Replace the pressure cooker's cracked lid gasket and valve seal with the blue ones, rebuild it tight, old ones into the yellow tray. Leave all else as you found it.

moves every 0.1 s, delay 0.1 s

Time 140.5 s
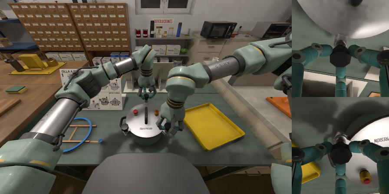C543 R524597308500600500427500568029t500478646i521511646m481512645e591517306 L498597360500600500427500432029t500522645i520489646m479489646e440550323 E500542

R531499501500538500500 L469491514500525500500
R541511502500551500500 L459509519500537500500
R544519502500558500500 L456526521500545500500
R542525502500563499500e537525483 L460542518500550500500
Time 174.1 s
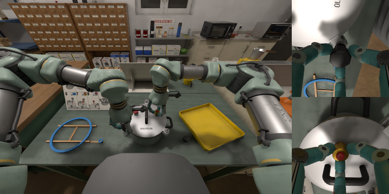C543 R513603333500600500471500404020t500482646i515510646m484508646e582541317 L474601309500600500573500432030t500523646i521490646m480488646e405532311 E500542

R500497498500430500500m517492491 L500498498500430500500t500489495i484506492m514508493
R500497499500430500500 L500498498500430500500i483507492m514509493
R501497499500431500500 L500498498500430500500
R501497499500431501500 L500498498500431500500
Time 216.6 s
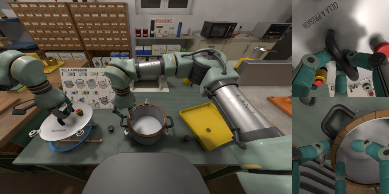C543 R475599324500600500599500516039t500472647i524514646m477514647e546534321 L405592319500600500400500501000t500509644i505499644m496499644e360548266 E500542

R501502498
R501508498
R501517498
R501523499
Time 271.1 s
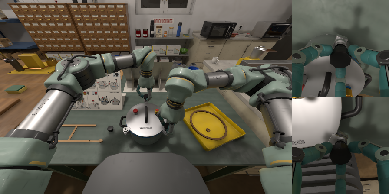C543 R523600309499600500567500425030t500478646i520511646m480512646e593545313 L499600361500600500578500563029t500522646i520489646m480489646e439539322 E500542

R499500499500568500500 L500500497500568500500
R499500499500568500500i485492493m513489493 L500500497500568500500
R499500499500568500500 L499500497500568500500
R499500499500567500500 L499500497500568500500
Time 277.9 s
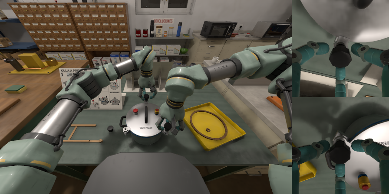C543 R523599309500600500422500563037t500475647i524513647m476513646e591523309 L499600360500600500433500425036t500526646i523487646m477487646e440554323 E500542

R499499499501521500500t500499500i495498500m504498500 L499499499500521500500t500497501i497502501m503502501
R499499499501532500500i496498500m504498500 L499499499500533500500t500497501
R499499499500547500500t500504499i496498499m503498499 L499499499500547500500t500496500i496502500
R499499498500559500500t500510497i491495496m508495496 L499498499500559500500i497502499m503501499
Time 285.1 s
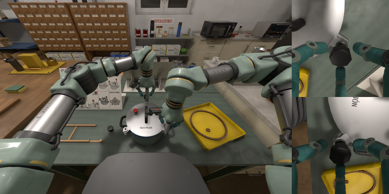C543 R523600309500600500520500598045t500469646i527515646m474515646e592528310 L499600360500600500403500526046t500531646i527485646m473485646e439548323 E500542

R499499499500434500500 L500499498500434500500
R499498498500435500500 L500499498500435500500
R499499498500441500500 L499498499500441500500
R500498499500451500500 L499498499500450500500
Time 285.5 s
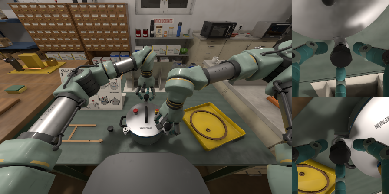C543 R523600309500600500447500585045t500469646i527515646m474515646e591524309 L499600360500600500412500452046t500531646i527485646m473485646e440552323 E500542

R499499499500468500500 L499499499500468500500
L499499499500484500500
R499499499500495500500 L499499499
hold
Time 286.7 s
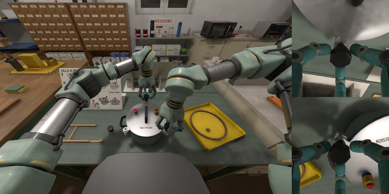C543 R523600309500600500431500573034t500475647i521512646m478512646e591524309 L499600360500600500424500435034t500525646i521488646m478488646e440552323 E500542

R499499499500559500500t500501500i499500500 L500499499500559500500t500498499i498502499m504502499
R499499499500566500500t500506497i493496497m506496497 L500499499500566500500t500493497i491506496m511505495
R499499499500569500500t500512496i487493494m512492494 L499499499500569499500t500489495i487508493m515507493
R500499499500570500500t500514495i484491492m516490492 L499498499500569499500t500491496i489507495m512506494
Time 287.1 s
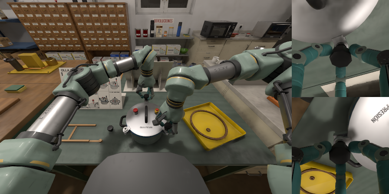C543 R523599309500600500500500600031t500476646i519511646m480513646e592527310 L499599360500600500400500506030t500524646i520489646m480489646e440548323 E500542

R499499498500570500500t500512495i486493493m513491493 L499498499500570499500i490506495m510505495
R499499499500570500500t500512495i485492493m514490493 L499498499501570500500
R499499498500570500500 L499498499501570500500t500492497
R500499499500570500500i485492492 L500498499500570500500t500491496i489507494m512506494
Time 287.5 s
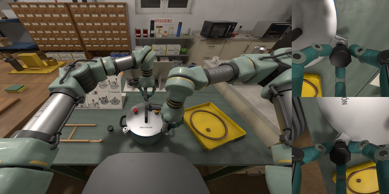C543 R523599309500600500573500569030t500477646i519511646m480513646e593531311 L499599360500600500435500576030t500523646i520488646m480488646e439544322 E500542

R499499498500570500500 L500498499500570500500t500490496i487508494m513508494
R499499498500570500500 L500498499500570500500t500489496i486509493m515509493
R499499498500570500500 L500498498500570499500i485509493
R499499498500569500500 L500498498500570499500e503494500
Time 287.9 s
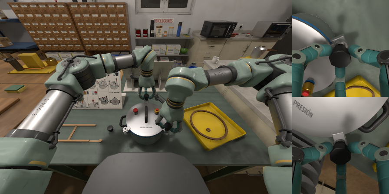C543 R523599309500600500600500495030t500477646i519511646m480513646e593536312 L499599360500600500510500599030t500523646i520488646m480488646e440540322 E500542

R499499498500569500500 L500498498500570499500
R499499498500570500500e498521504 L499498498500570500500
R499499499500570500500 L499498498500569500500
R499499499500570500500i484493492m513488492 L500498498500569500500
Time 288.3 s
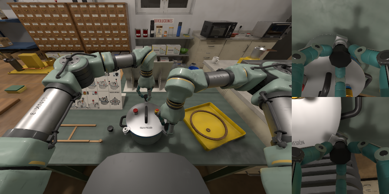C543 R524600309500600500573500431030t500477646i520511646m481513646e593540312 L499600360500600500572500569030t500523646i519488646m480489646e440538322 E500542

R499499499500570500500 L500498498500570500500
R498499499500570500500 L500498498500570500500
R498499499500570500500 L499498498500570500500
R498499499500569500500 L499498498500570500500
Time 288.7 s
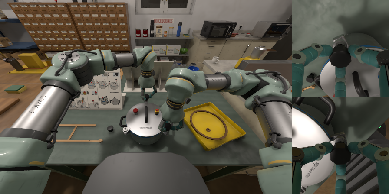C543 R524600309500600500501500400030t500477646i519511646m480513646e593547313 L499600360500600500600500496030t500523646i520488646m480488646e440535321 E500542

R498499499500570500500 L499498498500570499500e502498500
R498499499500570500500 L499498498499570500500
R498499499500570500500 L499498498499570500500
R498499499500569500500 L499498498500570500500
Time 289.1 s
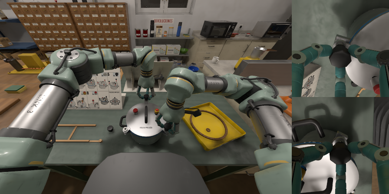C543 R523600309500600500428500430030t500477646i519511646m480513646e591554314 L499600360500600500566500425030t500523646i519488646m480488646e440534321 E500542

R499498500500568500500 L499498498500568500500
R499499500500562500500 L499498498500562500500
R499499500500552500500 L499498499500552500500
R499499500501534500500 L499498499500534500500
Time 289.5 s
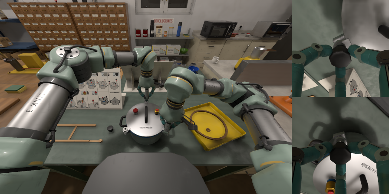C543 R523600309500600500400500506030t500477646i519511646m480513646e590561315 L499600360500600500489500401030t500523646i519488646m480488646e441531320 E500542

hold
Lt500493497i491507496m511506495
R499498500500501500500 L499498499500501500500
hold
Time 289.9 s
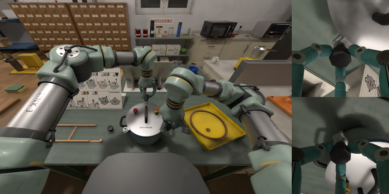C543 R523600309500600500402500521030t500477646i519511646m480512646e589563315 L499600361500600500474500403030t500523646i520488646m480488646e441531320 E500542

hold
R499499500500498500500t500509496i488495495m510492495 L499498498500498500500t500494498i493505497m508504497
R499499500501495500500t500503499i496498499m504497499 L499498498500495500500t500498499i498502499m503501499
R499499500501485500500t500499500i501500500m499500500 L499498498500486500500t500501500i501500500m499500500
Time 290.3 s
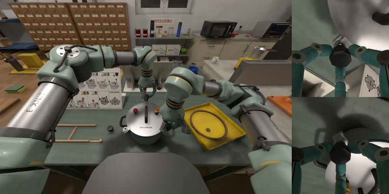C543 R523600309500600499402500521030t500477646i519511646m480512646e589563315 L499600361500600500475500403030t500523646i520488646m480488646e441531320 E500542

R499499499501473500500t500498500i502501500m498501500 L499498498500474500500t500502500i502499500m498499500
R499499499500456500500t500497500i503502500m497502500 L499499499500457500500t500503500i502498500m497499500
R500499499500442500500t500496500i503502500m496503500 L499499499500443500500t500504500i503497500m496499500e500509502
R500498499500433500500t500495500i505502500e506483498 L499499499500433500500t500505500i504497500m495498500
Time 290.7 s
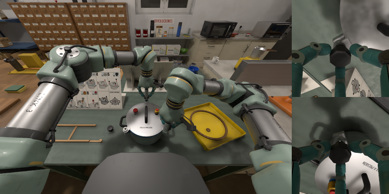C543 R523600309500600500402500478037t500473646i522513646m477514646e590559315 L499600360500600500516500401037t500527646i523487646m477486647e441532320 E500542

R500498499500430500500i504502500m497501500 L499499498500430500500i504498500
R499498499500429500500 L499499498501429500500
R499499499500429500500m498500500 L499499498501429500500
R499499499500429500500 L499499498500429500500t500501500
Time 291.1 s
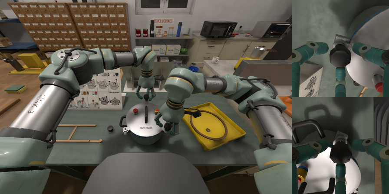C543 R523600309500600500449500414044t500469646i526515646m474515646e592552314 L499600360500600500583500444045t500530646i526485646m473485647e440534321 E500542

R499499498500430500500 L499499499500429500500
R499499498500430500500 L499499499500429500500
R499498498500429500500 L500498499500429500500e501511502
R500498499500429500500 L500498499500429500500
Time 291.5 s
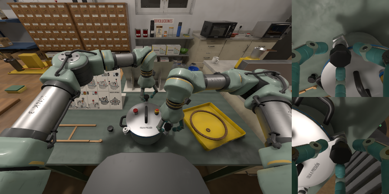C543 R523600309500600500528500404045t500469646i526515646m473515646e592545313 L499600360500600500597500523046t500531646i527485646m473485647e440536321 E500542

R499498499500429500500 L499499498500429500500
R499499499500430500500 L499499498500429500500
R499499499500429501500 L499499498500430500500
R499499499500429501500 L500499498500430500500
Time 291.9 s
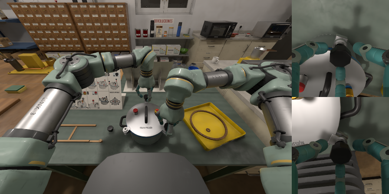C543 R523600309501600500584499446045t500469646i526515646m473515646e592540313 L499600360501600500558500581046t500531646i527485646m473485647e439539322 E500542

R500499499500429500500 L500499498500429501500
R500498499500429500500 L500499499500429501500
R500498499500429500500 L500498499500429500500e503514502
R499499498500430500500 L499499499500429500500
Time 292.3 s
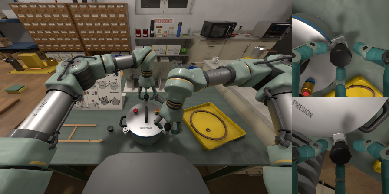C543 R523600309500600500594500534045t500469646i526515646m473515646e592534311 L499600360500600500471500596046t500531646i527485646m473485647e440542322 E500542

R499499499500430500500 L499499498500429500500
R499499499500429500500 L499499498500429500500
R499498499500430500500 L499499498500431500500
R499498499500437500500 L499499499500437500500
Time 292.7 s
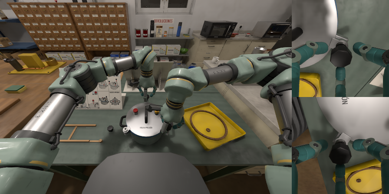C543 R523600309500600500548500587045t500469646i526515646m473515646e592530311 L499600360500600500415500553046t500531646i527485646m473485647e439545322 E500542

R499499498500447500500 L499499499500448500500
R499499499500466500500 L500499499500466500500
R500499499500483500500
L500498498500494500500
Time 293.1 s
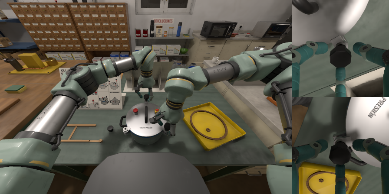C543 R523600309500600500492500600045t500469646i526515646m473515646e591527310 L499600360500600500400500498046t500531646i527485646m473485647e440548323 E500542

hold
hold
L499499499
L499499499
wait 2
L499500499
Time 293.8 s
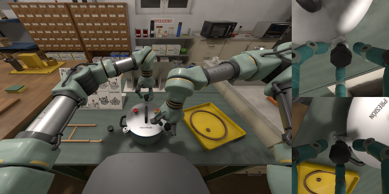C543 R523600309500600500492500600045t500469646i526515646m473515646e592527310 L499600360500600500400500496046t500531646i527485646m473485647e439548323 E500542

hold
hold
R499499499500501500500t500508500i494496500m506497500 L499499498500502500500t500492500i493504500m508504500
R499499499500503500500t500503499i497498499m503499499 L499499498500504500500t500497500i496502499m505502499
R499499499500506500500t500513495i483490493m517491493 L499498498500507500500t500486495i482510492m518510492
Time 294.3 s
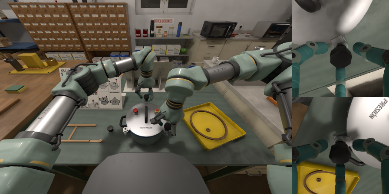C543 R523600309500600500492500600040t500473646i524514646m475514646e592527310 L499600360500600500400500497040t500528646i524486647m476486647e439549323 E500542

R499499498500511500500t500504501i497498501m503498501 L499498499500511500500t500496500i496502500m504502500
R499499498500521500500t500497502i502501502m498501502 L499498499500520500500t500500501i503498502m498499501
R499498498500532500500t500509497i488494495m512493495 L499498499500532500500t500490497i488508495m515508494
R500499499500547500500t500522488i471485481m528483481 L499499499500546500500t500477488i471517481m530517480
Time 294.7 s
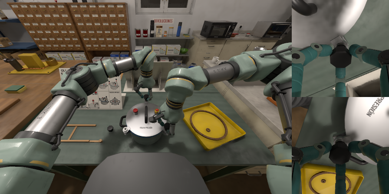C543 R523600309500600500508500600034t500475647i521512646m478513646e592528310 L499600360500600500401500513034t500525647i521487646m478488647e439547323 E500542

R500499499500557500500t500528483i466481474m534479474 L500499498500557500500t500476487i470518479m533518478
R500498499501564500500t500527484i466482474m533479474 L500498498501564500500t500480489i474515482m529515481e503492500
R499498498500566500500t500527484i466482474m533479474 L500498498501567500500
R499498499500567500500t500527484i465482473m533478473 L499498498500567499500t500479489i473516482m529515481
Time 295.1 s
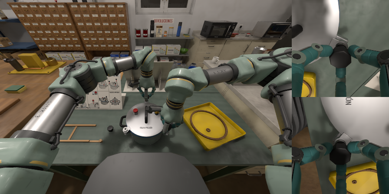C543 R523600309500600500559500581028t500478645i519510645m481513645e592531311 L499600360500600500422500563029t500522645i519489645m480489645e439545322 E500542

R499498499500567500500m534478473 L499498498500567500500t500476487i470518479m533517477
R499498499500567500500i465481472 L499498498500567500500t500473484i467519475m536518473
R499498498500567500500 L500498498500568500500t500471483i465520472m538519470
R499498498500568500500 L500498498500568500500
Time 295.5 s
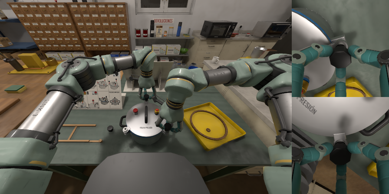C543 R523600309500600500599500517028t500478644i519510645m481513645e593535311 L499600360500600500488500599028t500522645i519489645m480489645e439541322 E500542

R499498498500568500500 L500498498500567500500
R499498498500568500500 L499498498500567500500
R499498498500565500500 L499498498500565500500e503498500
R499498499500553500500 L499498498500553499500
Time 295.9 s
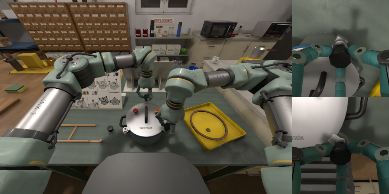C543 R523600309500600500576500435028t500478644i519510645m481513645e593541312 L499600360500600500569500573028t500522645i519489645m481489645e440537321 E500542

R499498499500539499500 L499498498500539499500
R499498499500528500500 L499498498500529499500
R499498499500524500500 L499498498500525500500
R499498499500523500500i464482472m533477473 L499498498500524500500
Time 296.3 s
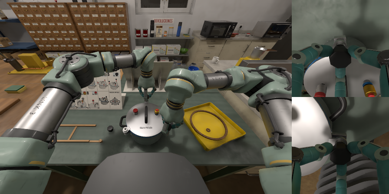C543 R523600309500600500541500409028t500478644i519510645m482513645e593544313 L499601360500600500593500537028t500522645i519489645m481489645e439538321 E500542

R498498499500523500500 L499498498500523500500
R498498499500523500500 L499498498500523500500
R498498499500524500500 L499498498500523500500
R498498499500524500500e499509501 L499498498500523500500
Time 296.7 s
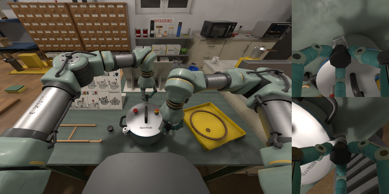C543 R523600309500600500516500401028t500478644i519510645m481513645e593546313 L499601360500600500599500510028t500522645i519488645m481489645e440537321 E500542

R498498499500523500500 L499498498500523500500
R498498499500523500500 L499498498500523500500
R498498499500523500500 L499498498500523500500
R498498499501523500500 L499498498500523499500
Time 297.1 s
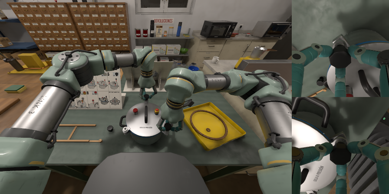C543 R523600309500600499485499401028t500478644i519510645m481513645e592548313 L499600360500600500598500480028t500522645i519488645m481489645e440535321 E500542

R498498499501523500500 L499498498500523499500
R498498499500523500500 L499498498500524499500
R498498499500524500500i463483472m532476473 L499498498500524500500
R499498499500524500500 L499498498500524500500i466521473m539519469
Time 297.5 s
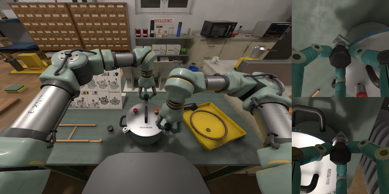C543 R523600309500600500463500407028t500478644i520510645m482513645e592550314 L499600360500600500591500458028t500522645i518488645m480489645e440535321 E500542

R498498499500524500500 L499498498500523500500
R498498499500523500500 L499498498500523500500
R498498499500523500500 L499498498500523500500
R498498499501523500500 L499498498500524500500
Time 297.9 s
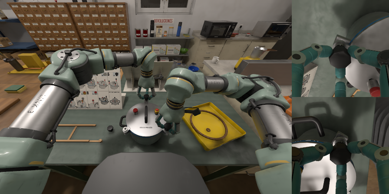C543 R523600309500600500436500423028t500478644i519510645m482513645e592553314 L499600360500600500574500433028t500522645i518488645m480489645e440534321 E500542

R498498499500523500500 L499498498500524500500
R498498499500523500500 L499498498500524500500
R499498499500523500500 L498498498500523500500
R499498499500524500500 L498498498500523500500
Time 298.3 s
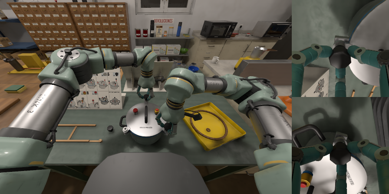C543 R523600309500600500420500440028t500478644i519510645m482513645e591554314 L499600360500600500556500417028t500522645i518488645m480489645e441533321 E500542

R498498499500524500500i463484472m532475473 L498498498500523499500
R498498499500524500500 L499498498500524500500
R498498499501523500500 L498498498500523500500m540518468
R499498499501519500500 L499498498500519500500
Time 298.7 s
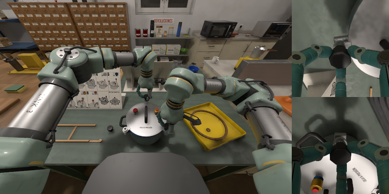C543 R523600309500600500406500466028t500478644i520509645m482513645e590557314 L499600360500600500529500404028t500522645i518487645m480490645e441532320 E500542

R499498499500514500500 L498498499500514500500i467523474m540517469
R499498499500510500500 L498498499500510500500
R499498499500509500500i462486472m530473473 L498498499500509500500
R499498499500508500500 L498498499500508500500i468524474m541516468
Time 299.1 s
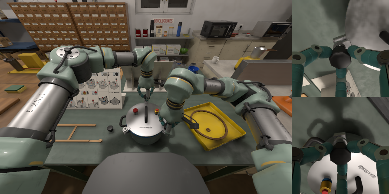C543 R523600309500600500402500482028t500478644i520508645m483515645e590558315 L499600360500600500513500401028t500522645i517487645m479490645e441532320 E500542

R499498499500508500500e498507500 L498498499500509500500
R499498499500508500500i461487472m529471473 L498498498500509500500
R499498499500509500500 L498498498500509500500
R499498499500509500500 L498498498500509500500i469524474m541515468
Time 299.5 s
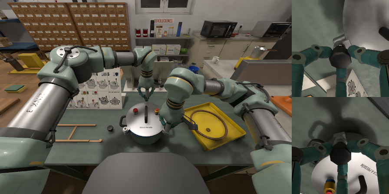C543 R523600309500600500401500489028t500478644i520508645m483515645e590560315 L499600360500600500506500400028t500522645i517487645m479490645e441532320 E500542

R499498499500509500500i460488471 L498498499500509500500
R499498499500509500500 L498498499500509500500
R499498499500509500500 L498498499500508500500i469525474m542514467
Rm528470472 L498498499500506500500
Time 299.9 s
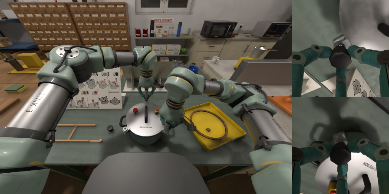C543 R523600309500600500400500498028t500478644i520508645m483514645e590561315 L499600360500600500497500400028t500522645i517487645m479490645e441532320 E500542

hold
hold
Rt501526485i459489471m528470472
R499499499500500500500 L499499499500500500500
Lt499472483i470526475m543513467
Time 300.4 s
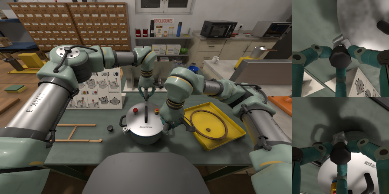C543 R523600309500600500400500502028t500478644i520508645m482514645e589561315 L499600360500600500492500400028t500522645i517487645m480490645e441531320 E500542

hold
hold
Rt501527485i459490471m528469472
R499499499500502500500
R499499499500506500500
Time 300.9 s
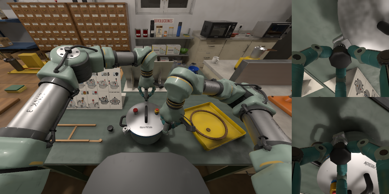C543 R523600309500600500400500501028t500478645i520509645m482514645e590561315 L499600360500600500494500400028t500522645i518487645m480490645e441532321 E500542

R499499499500511500500
R499499499500515500500
R499499499500516500500
R499499499500514500500
